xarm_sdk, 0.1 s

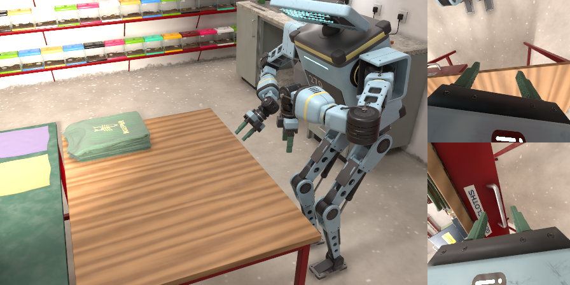R 364 -270 716, 77 2 -64, -64 0 -77, 51. L 375 173 910, 0 0 -100, 35 94 0, 80. Base. Camera 1106 1312 1693, -30 -81 -50, -93 36 -2
right.set_servo_cartesian([364.5, -270.3, 715.8, -129.7, 0.8, -89.3])
right.set_gripper_position(391)
left.set_servo_cartesian([375.1, 173.4, 910.4, -179.8, 0.0, 159.7])
left.set_gripper_position(616)
base.move(0.0, 0.0, 0.0)

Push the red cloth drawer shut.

right.set_servo_cartesian([340.4, -280.0, 731.4, -127.8, 2.0, -87.8])
right.set_gripper_position(469)
left.set_servo_cartesian([375.0, 173.3, 910.5, -179.8, 0.0, 159.7])
base.move(0.2, -0.2, 0.0)
